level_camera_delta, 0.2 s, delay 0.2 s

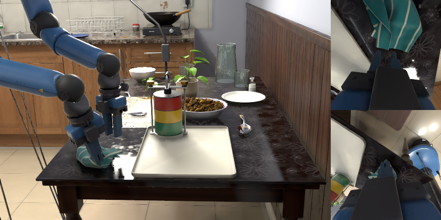R -207 463 1065, 21 96 20, -79 29 -55, 2. L -185 459 1259, 0 100 0, -81 0 59, 29. Base. Camera 525, -1 29 96, 100 3 0

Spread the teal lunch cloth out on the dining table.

R500500500500500500498 L507539507500500500500 B500500500
